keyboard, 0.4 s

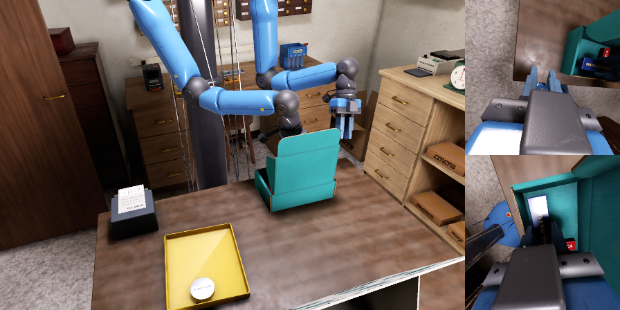R 179 587 848, 20 98 6, 27 0 -96, 34. L 354 546 947, -6 89 -46, -94 -21 -27, 22. Base. Camera 1536, -3 54 84, 100 5 0

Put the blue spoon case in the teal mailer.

R> d4 f58 w2 x5
